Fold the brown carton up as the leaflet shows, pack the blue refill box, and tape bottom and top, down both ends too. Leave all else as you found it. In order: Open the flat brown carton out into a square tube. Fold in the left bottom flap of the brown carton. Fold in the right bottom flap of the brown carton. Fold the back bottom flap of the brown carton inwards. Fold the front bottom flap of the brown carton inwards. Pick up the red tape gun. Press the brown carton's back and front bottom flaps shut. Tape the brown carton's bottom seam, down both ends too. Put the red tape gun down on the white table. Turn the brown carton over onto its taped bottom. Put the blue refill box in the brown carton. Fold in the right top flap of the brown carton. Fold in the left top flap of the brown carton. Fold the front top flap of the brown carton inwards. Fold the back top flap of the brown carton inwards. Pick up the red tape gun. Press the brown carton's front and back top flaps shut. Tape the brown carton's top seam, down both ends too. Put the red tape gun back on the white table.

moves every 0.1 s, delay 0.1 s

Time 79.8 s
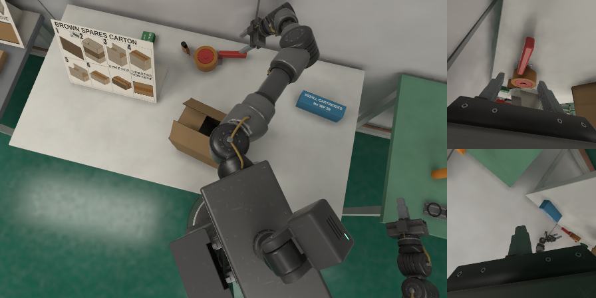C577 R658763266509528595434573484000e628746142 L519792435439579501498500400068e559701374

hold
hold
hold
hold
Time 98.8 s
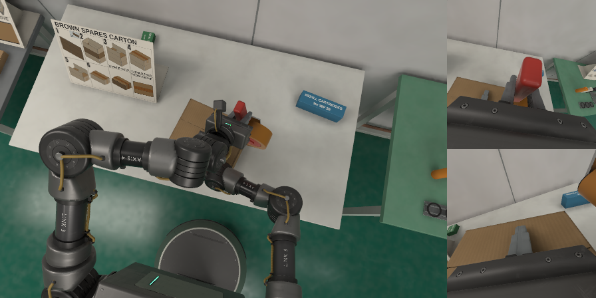C577 R499767336537536586592500461000e548732258 L520696319543561566589485456022e432643282

L530523478502500504500e545502483
L517536487e531515497
L505548497
L498555502
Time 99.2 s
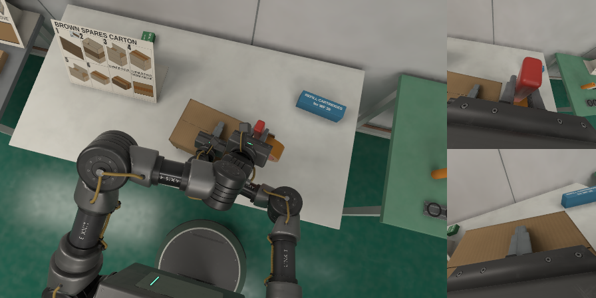C577 R499767336537536586592500460000e548731258 L529710313541561568589489456022e445648280

L497552501
L498534500
hold
hold
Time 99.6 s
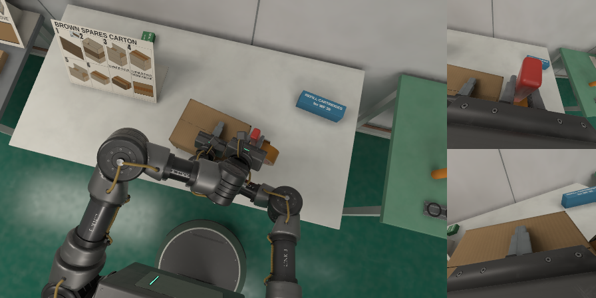C577 R499767336537536586592500461000e549731258 L528725313541561568589489456022e448657284

hold
L500499501
L500500501
L496502504500499500500
L492504507500498500500
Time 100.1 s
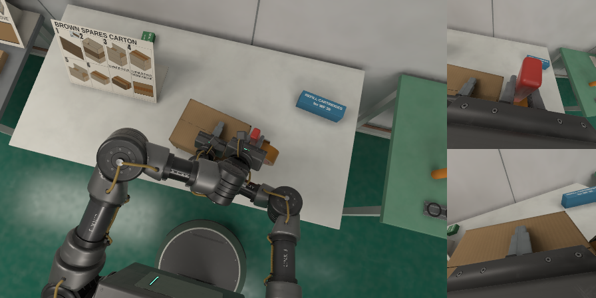C577 R499767336537536586592500461000e549731258 L528725313541561568589489456022e447657284

L489504508
L488502507
L489500505
L491499505
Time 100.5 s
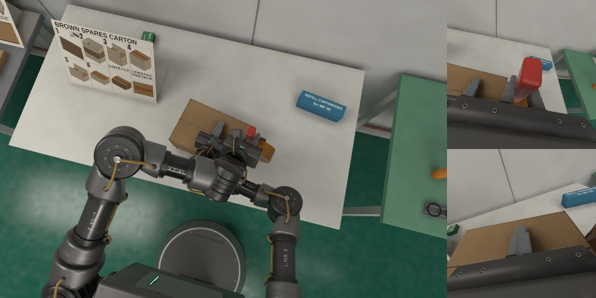C577 R499767336537536586592500461000e549731258 L524726316541561568590487458022e443658287

hold
L496500503
hold
L497499502
L497495501
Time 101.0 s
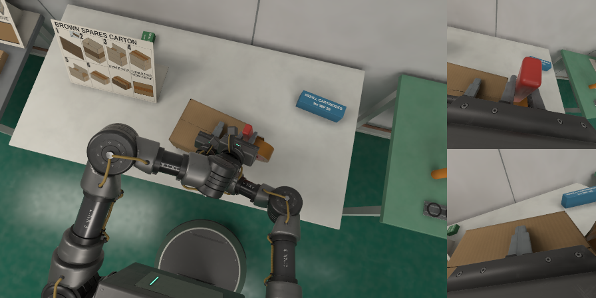C577 R499767336537536586592500461000e548731258 L523726316542561567589486458022e441658287

L497491501
L498486501
L498482502
L499479502502499503500e504482489
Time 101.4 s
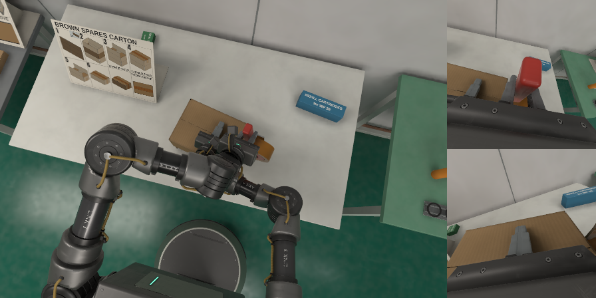C577 R499767336537536586592500461000e548731258 L523722316541561567589486458022e441655286

L498478502
L494480503501500501500
L487484507500500499500
L477490512498500495500
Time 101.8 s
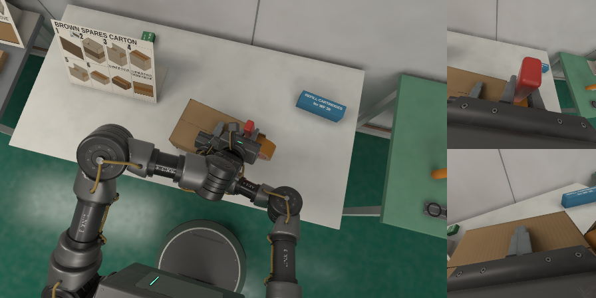C577 R499767336537536586592500461000e548731258 L522714316541561567590486458022e437650285

R499504499 L468496516496500491500
R499500495500499499500 L461501520495499489500
R497495490500498499500 L458504521494500488500
R496491486500498500500 L460506520493500486500
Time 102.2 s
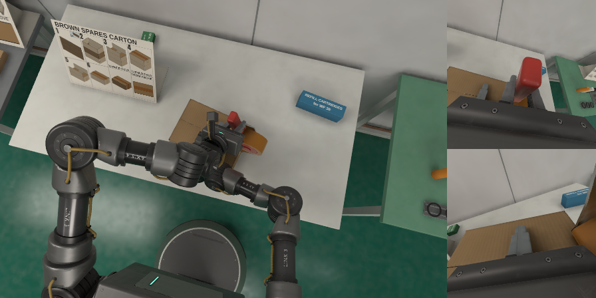C577 R499767335536536586592500461000e550731258 L509712323549559564587472459022e414655292

R494488482 L461509518493500486500e430531511
R490491473499500501500 L462511518493500486500e434534505
R487495464497500501500 L461513518493500486500e435538500
R487500462496501501500e498508497 L462514518493500486500
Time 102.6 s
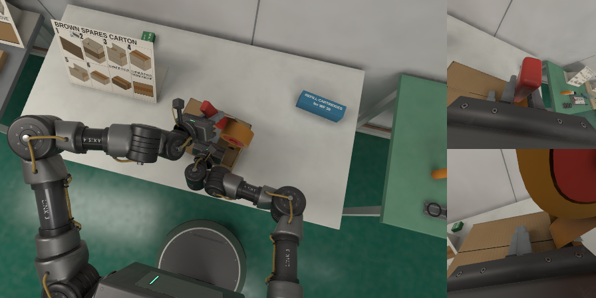C577 R496764326534538586593501463000e551732257 L493716330562553558578450463022e385669295

R491502463495501502500e499509496 L461515519494500487500
R507500468493501503500 L459515520495500489500
R526498473490501504500 L456514521496500491500
R541500477487502505500 L456512522496500493500
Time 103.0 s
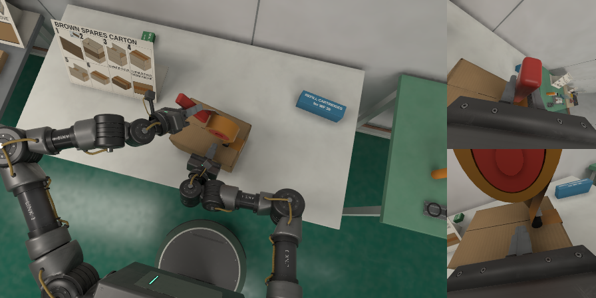C577 R496763312533546582593500462000e556738253 L476721338572545553566432469022e362685288

R548503480485502506500 L456511522497499495500
R551506487484502507500e530538461 L456509522498499496500
R549510495485502507500 L456508522499499497500
R540516508485501507500e506520479 L457506522499499498500e480503484
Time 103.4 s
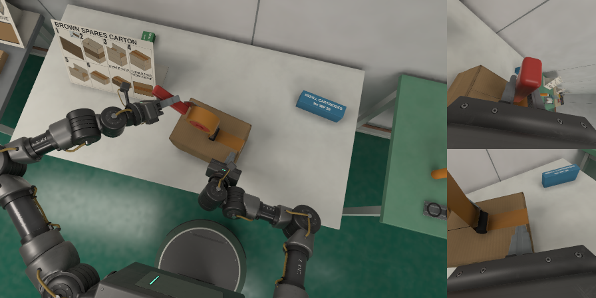C577 R515765305530565570592500460000e568753238 L458725346576540551559424472022e349692280

R532523520485501507500e480533477 L458506521
R522527529486502506500e461533483 L461504520500500500500
R515534530487502505500e456524492 L462505519500500500500
R507530528490501504500e464509503 L463505518500499500500
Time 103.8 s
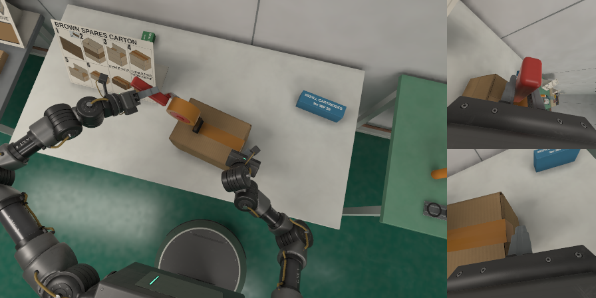C577 R527776315524582552591500458000e555765232 L439727355578538550555421473022e342693274

R502528522493501504500 L466504517500499500500
R498522516496501502500 L471503515
R495516510 L476501513
R496508504 L479500511
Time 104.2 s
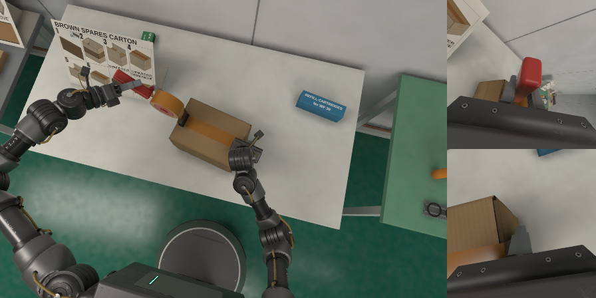C577 R527784322521587545590500457000e547766233 L428728361579536550554420474022e340694271

L481500509
L487502507
L492505505
L497509502
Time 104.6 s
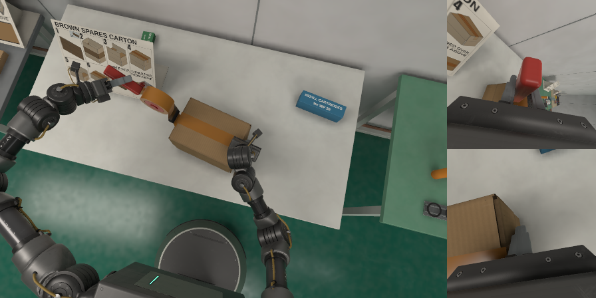C577 R526785322521587545591501457000e546766233 L420729364577539551557422473022e339694271

R500502500 L500510500499500498500
L503507498499500497500
L506505497
L508503496499500497500
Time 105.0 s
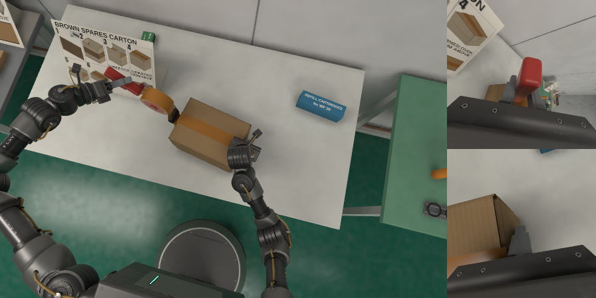C577 R526785322521587545591501458000e546766233 L421734364577538551556421474022e339696271

L509503496
L507508496
L506514496
L505516497498500498500
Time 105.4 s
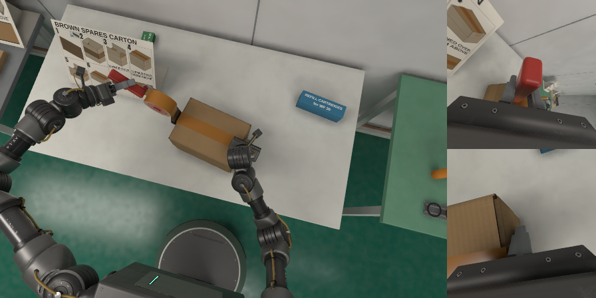C577 R526785322520587545591501458000e546766233 L423736363577538551556422473022e340698271

L506512496499500499500
L513499493502500504500
L521487490504500509500
Re501499501 L527478488506500513500e507478507
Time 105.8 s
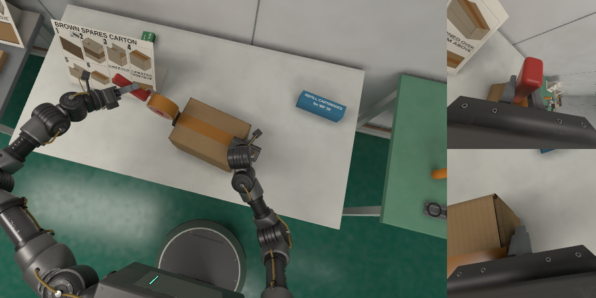C577 R526785322520587545591501458000e546766233 L426739361574541553561426471022e341696273

L528479486506501514500
L527481486506501512500
L525487487504501509500
L517492491502501504500
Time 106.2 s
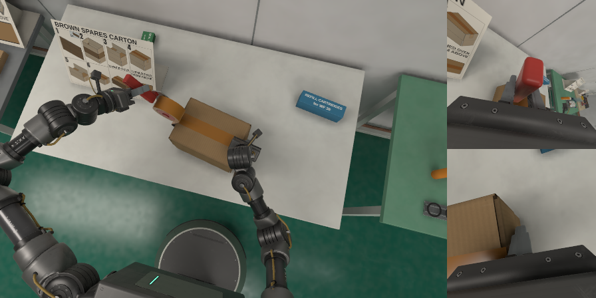C577 R526785322520587545591501458000e546766233 L436732357564551558576445465022e345688276

hold
hold
hold
R503491497 L494497502
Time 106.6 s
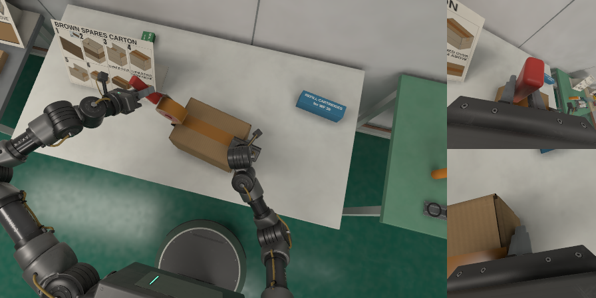C577 R526785322520587545591501458000e546766233 L439731356562552559578449464023e346687277

R506480494 L486493506
R512468489501500499500 L479481510
R517464485502499500500 L478474508499499500500
R522464483506498501500e522500493 L476485505494497500500
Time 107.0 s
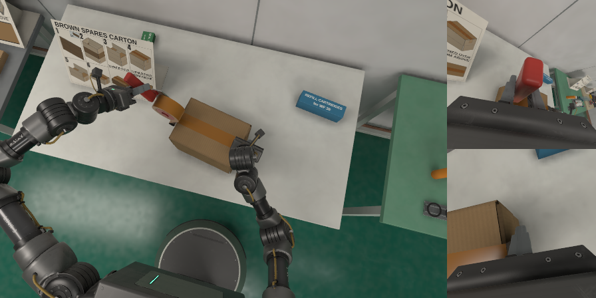C577 R530774319521586547591501458000e551765233 L432725359563553557577447464022e344685275

R524469483509499502500 L475505501488496500500
R516483486511504504500 L474517500484495499500
R504497491511511506500 L473519500484495498500
R496505493511514509500 L472519500484495498500
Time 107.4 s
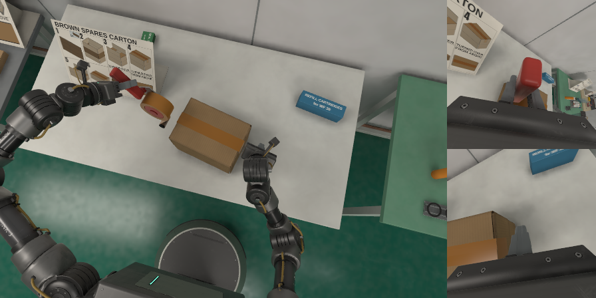C577 R536766313519580557588512454000e560766228 L421729359560563549578441480022e343685274

R495506492511514511500 L472519499483495499500
R495507491510512512500 L473518498483494499500
R496508491510512512500 L475517498483494499500
R496508491510512513500 L475517497484495498500e507496505
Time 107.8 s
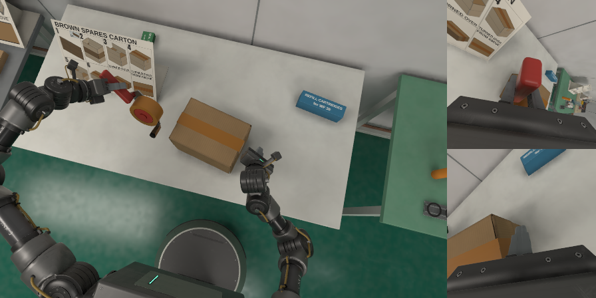C577 R534769310518574564577531443000e567767223 L411736359558571539578438497022e344685275

R497508492509511513500 L477516498485495498500
R497505495506506508500e503507488 L485510498490496499500
R498502497502502503500e493511489
Re486512490 L500499499499500499500
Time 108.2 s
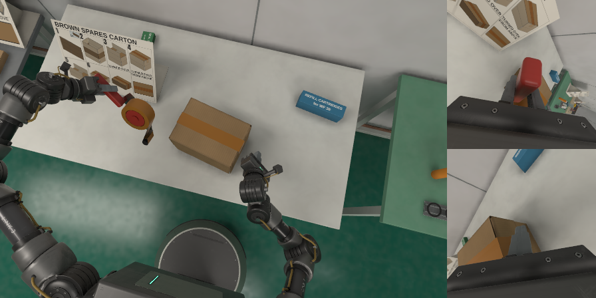C577 R533771308516570570564547439000e569770218 L403742358557577530577438513022e346684276

Re484511491
Re484511493
Re483510494
Re482509496
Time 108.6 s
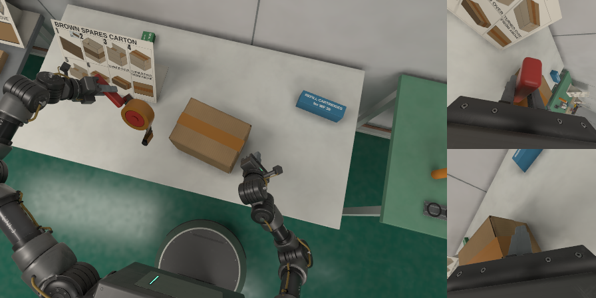C577 R533771308516570570564547439000e562774215 L403743358557576530577438512022e346684276

R501499500e481508497
Re480507498
Re479506500
Re479504502
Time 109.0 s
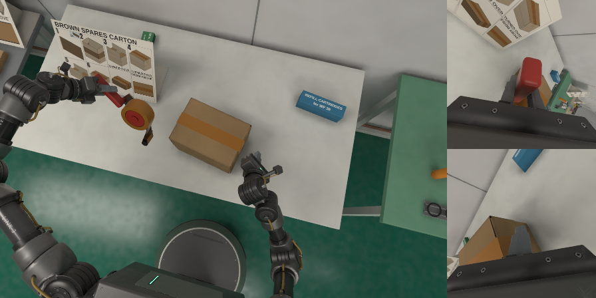C577 R533771308516570570564547439000e554777214 L403742358557576530577438512022e346684276

Re477503503
Re476502505
R500500499500500500540e476501506
R499503497502503504540e490502500 L494504498494498498500
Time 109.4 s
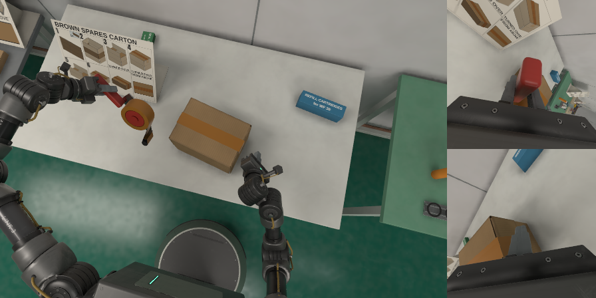C577 R533771308516570570564547439000e545778216 L403743358557576530577438512022e346684276

R499507494506507510540 L485511496488496497500
R499510493507508513540 L479516495485495497500
R498511493507508514540 L479517495484494496500
R497511493506507515540 L480518494484493496500
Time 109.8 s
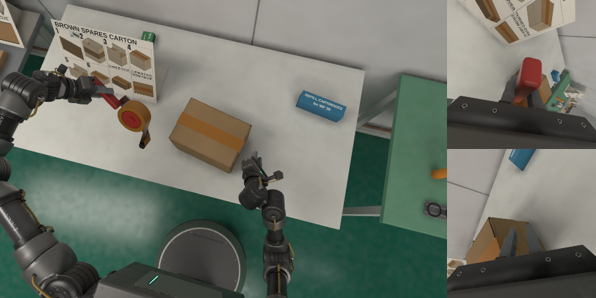C577 R532775305512566574548561437042e556778212 L396749356559579519573438528022e349685279

R497511493505506515540 L479518493485491495500
R495511493504505515540 L480517492486491495500
R495510493503504515539 L479517491486490495500
R495510493502504515500e520496488 L481516491487490495500
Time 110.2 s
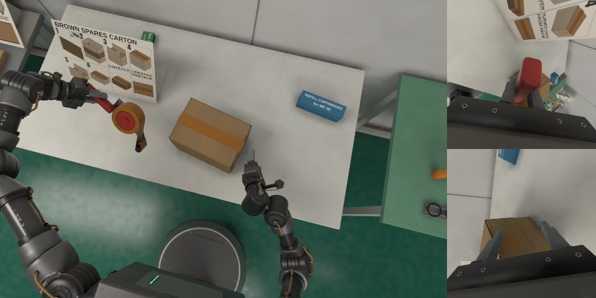C577 R531779303505564577529573438100e571774208 L387756354562578511564442549022e352688282

R494510493501503516500e508502485 L481517491488490494500
R494508493500502517500e496508485 L482518490488489494500
R493508492499501518500e485513486 L481518490488488494500
R493507492497502518500 L481518489488488495500
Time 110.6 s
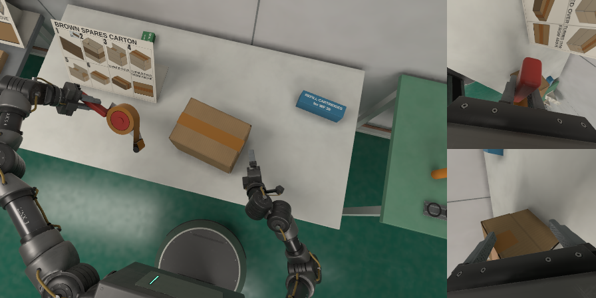C577 R529783300494563577511577437110e571776202 L381763351566575509553446566022e352694282

R493507492496501519500 L482518488489488495500
R495507492494501519500 L483519487489488495500
R496506492492501519500e511492507 L483519486489487494500
R496503492491500518500e525484511 L484517485490487495500
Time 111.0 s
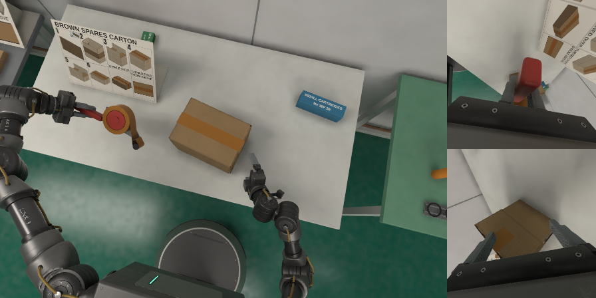C577 R526785297479565573489573432110e569777202 L373771346569572509536455582022e349701280

R496503492490500518500e534480510 L483518485490487496500
R496502492489500517500e536477510 L483517484490487496500
R497501492488500517500e534476509 L483517483490487496500
R497499492488499516500e530476508 L482517482490487497500
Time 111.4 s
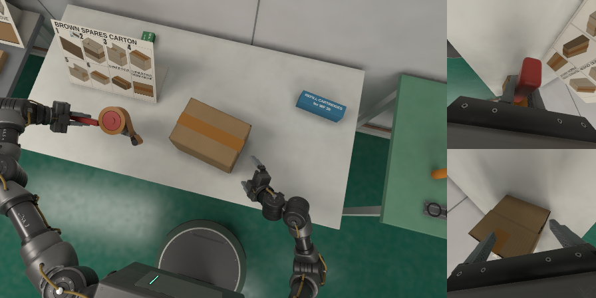C577 R524787294463568563473557423110e582769206 L366780340570570513517466593022e343707274

R496498492488499516500e524480506 L481517480490487498500
R496497493488499516500e520481506 L482516480490488499500
R497498492487500516500e515486505 L482516478489488500500
R498497492486500515500e514486505 L481516478489488500500
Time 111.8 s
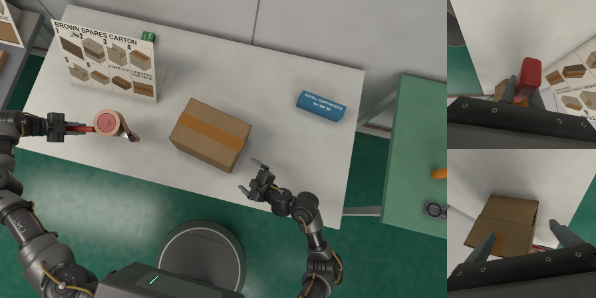C577 R522786290445568549461532413110e590761208 L357788332567573516496482598022e338711267

R497496492486499515500e512486505 L481516477489488501500
R497494493487499515500e509489504 L481515476489488502500
R497494492487500515500e507491503 L482515476489488503500
R499495493490500510500e506493502 L487519482493492501500
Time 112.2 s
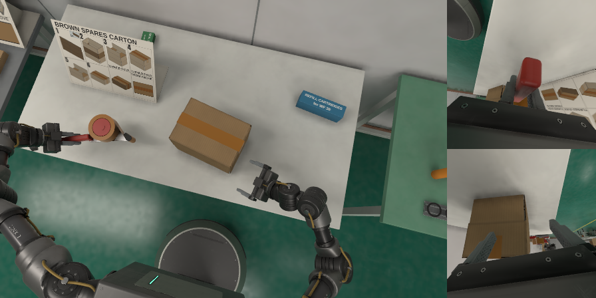C577 R521784288433564537458509410110e594757210 L350795324561578515481496598022e332713259

R501497497495500505500 L495524491
L500529498
L501529500
L501526500e509514504
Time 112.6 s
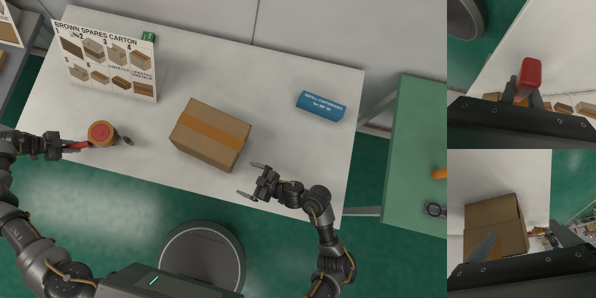C577 R521783287429562533458499409110e595756210 L348807320560579514476501597022e336719261

L500521499e508512503
L500514499e508510503
R500499499 L501511499e509510504
L501507500e506506502
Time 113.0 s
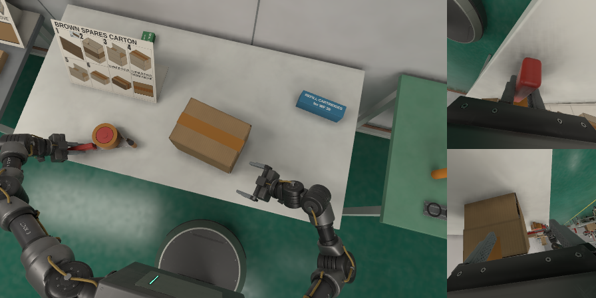C577 R521783287429562533458500409110e595756211 L348814320560579514476501597022e339724264

L501504500501500501540e502504500
L499502499500499502540e500503499
L499502499499500501540e500500499
L499500500499500500529e500498500
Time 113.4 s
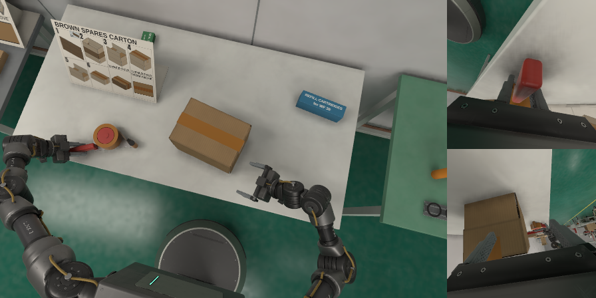C577 R521783286428562533458500409110e595756210 L348816320560579515476500597051e339725264

L500499500500500500500e500499500
hold
hold
hold
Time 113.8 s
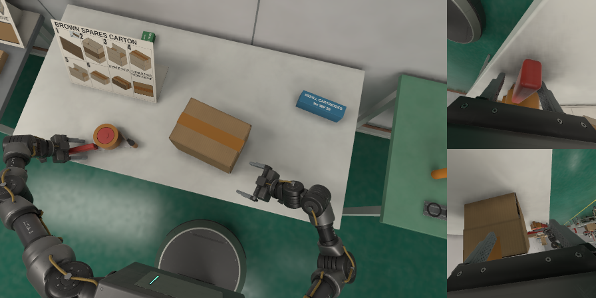C577 R521783286429562533458500409110e595756210 L348816320560579515476500597066e339724264

hold
hold
hold
R501500500 L500500500
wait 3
L494488498
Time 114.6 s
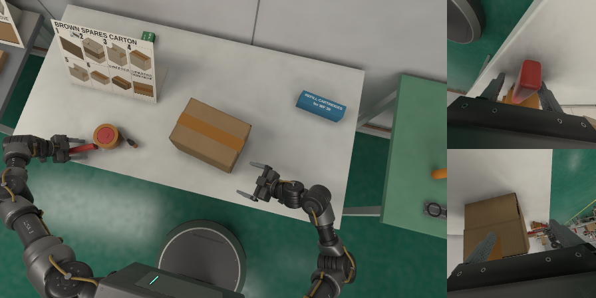C577 R521783287429562533458500409110e595756210 L348816320560579515476500597066e340725264

R500500500 L487475497
L482465496
L484462496
L485458496
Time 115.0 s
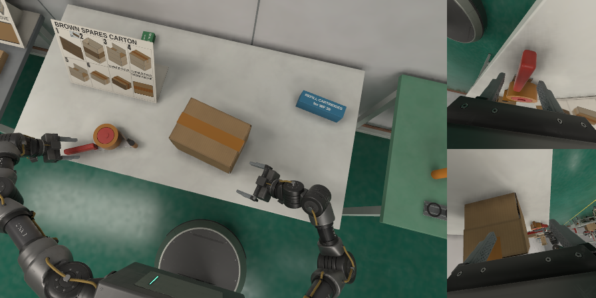C577 R521783287429562533458500409110e595756210 L342803319560579515476500597066e334716261

L491458497499501500500
L515472501498505498500
L541488505497510495500
L556498507497512494500
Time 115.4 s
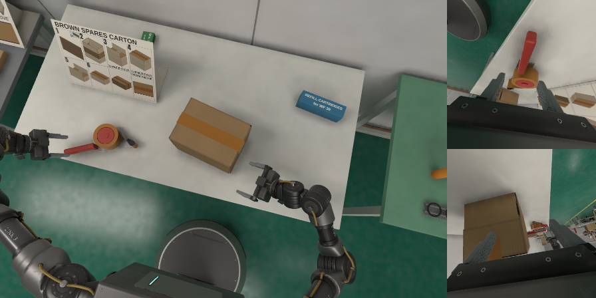C577 R521783286429562533458500409110e595756210 L349792320564577508484503599066e333709262

L559498507498512495540
L557497504498512495540
R500499499 L558495502499512495540
L557495502499511495530
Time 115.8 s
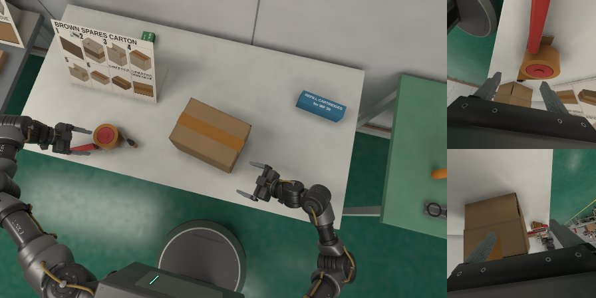C577 R521783287429562533458500409110e595756210 L370791322569573497499505600094e339711268

L557495502500511496500
L557495502500511496500
L557495502500511496500
L557494501499510495500
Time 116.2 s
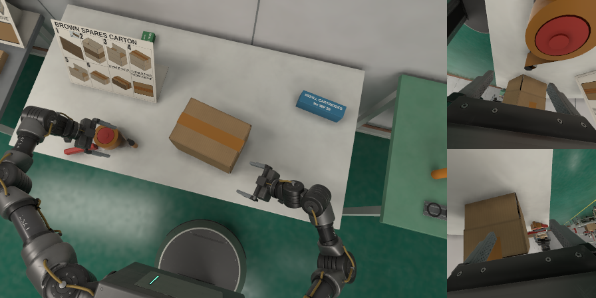C577 R521783287429562533458500409110e595756210 L394789323571569485515505599110e346713275

L556494501500510496500
L556495500500510496500
L555495499501509496500
L555494499501509496500
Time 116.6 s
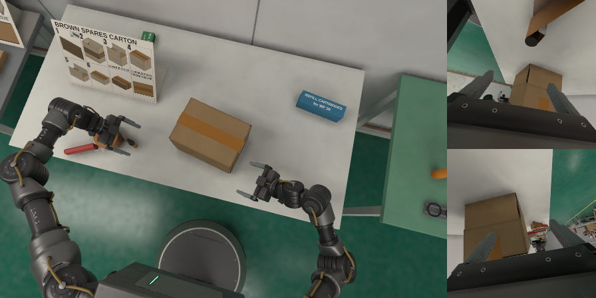C577 R521783287429562533458500409110e595756210 L419786323572564475530503595110e357716282

L555494499501509497500
L556494499501509497500
L552494498502508497500
L533496499
